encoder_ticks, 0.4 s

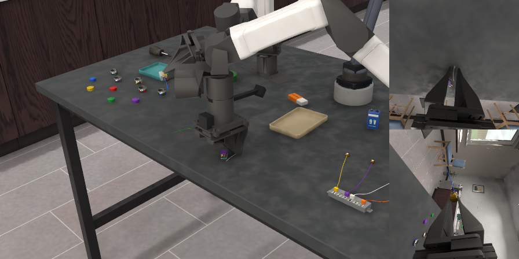R joints 36 2 137 -31 145 90, 478 -136 157, 92 -34 -18, 25 19 95, 16. L joints 32 47 63 69 92 38, 417 51 14, 4 1 -100, -10 99 1, 16. Camera 963 876 597, -42 -78 -47, -86 51 -7
2459,2076,3606,1690,3695,3070,16,2411,2581,2763,2831,3090,2479,16

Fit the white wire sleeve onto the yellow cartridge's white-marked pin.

2459,2076,3606,1690,3695,3070,14,2411,2584,2763,2831,3089,2480,2
